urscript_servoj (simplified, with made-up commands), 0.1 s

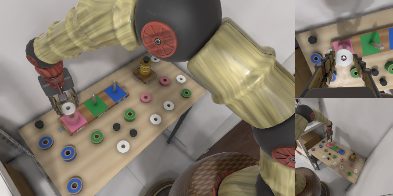R joints -39 34 25 72 0 49 28, 560 426 127, -1 0 -100, 19 -98 0, 50. Torso joints 255. Base. Camera 113 351 793, 48 -30 -82, -37 -92 12
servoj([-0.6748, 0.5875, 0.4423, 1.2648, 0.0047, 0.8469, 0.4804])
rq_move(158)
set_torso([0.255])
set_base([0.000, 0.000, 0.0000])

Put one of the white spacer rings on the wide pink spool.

servoj([-0.6754, 0.5994, 0.4502, 1.2633, 0.0049, 0.8278, 0.4808])
rq_move(180)
